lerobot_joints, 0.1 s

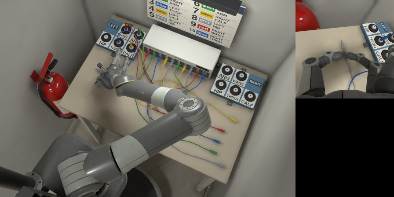R joints 36 84 53 120 28 -20 -34, 515 298 59, 26 67 -70, 97 -21 15, 13, tips 0 -19 158, 30 125 157, 0 17 160, -30 124 157. Torso joints 945. Base. Camera 61 -271 1470, 29 21 -93, 52 -85 -3
{"j1.pos": 35.8, "j2.pos": 84.2, "j3.pos": 52.6, "j4.pos": 120.5, "j5.pos": 28.3, "j6.pos": -19.8, "j7.pos": -34.0, "grip.pos": 8, "thumb_x.pos": 0.0, "thumb_y.pos": -19.2, "thumb_z.pos": 157.6, "index_x.pos": 30.3, "index_y.pos": 124.5, "index_z.pos": 156.6, "middle_x.pos": 0.0, "middle_y.pos": 17.1, "middle_z.pos": 160.1, "ring_x.pos": -30.3, "ring_y.pos": 124.3, "ring_z.pos": 157.0, "t1.pos": 944.9, "forward.pos": 0.0, "left.pos": 0.0, "turn_left.pos": 0.0}

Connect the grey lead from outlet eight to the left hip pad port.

{"j1.pos": 35.4, "j2.pos": 84.3, "j3.pos": 52.6, "j4.pos": 120.2, "j5.pos": 28.3, "j6.pos": -19.9, "j7.pos": -33.9, "grip.pos": 9, "thumb_x.pos": 0.0, "thumb_y.pos": -19.5, "thumb_z.pos": 157.8, "index_x.pos": 30.3, "index_y.pos": 125.0, "index_z.pos": 156.4, "middle_x.pos": 0.0, "middle_y.pos": 17.2, "middle_z.pos": 160.4, "ring_x.pos": -30.3, "ring_y.pos": 124.3, "ring_z.pos": 156.4, "t1.pos": 944.9, "forward.pos": -0.1, "left.pos": 0.0, "turn_left.pos": 0.0}
